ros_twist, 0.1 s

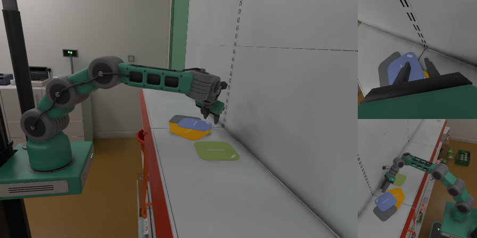R 715 60 1110, 36 61 -71, 69 -68 -24, 45. Camera 368 -813 1417, 21 92 -33, 98 -20 6

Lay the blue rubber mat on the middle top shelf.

twist: {linear: {x: 0.016, y: 0.075, z: -0.078}, angular: {x: 0.01, y: 0.03, z: 0.04}}
gripper: {position: 0.045}
